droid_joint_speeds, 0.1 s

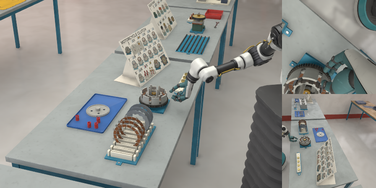R joints -20 52 107 29 -61 -132, 387 -527 91, 80 -41 -44, -38 22 -90, 17, tips 15 31 124, 24 62 126, 6 63 125, -10 41 63, -22 40 57. Torso joints 448. Base. Camera 890 1239 1054, -16 -87 -47, -98 18 1

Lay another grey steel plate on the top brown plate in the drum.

[0.00, 0.00, 0.00, 0.00, 0.00, 0.00, 0.83, 0.007, 0.010, -0.007, 0.000, 0.000, 0.000, 0.000, 0.000, 0.000, 0.000, 0.000, 0.014, -0.001, -0.001, 0.013, 0.000, 0.000, 0.000, 0.00]
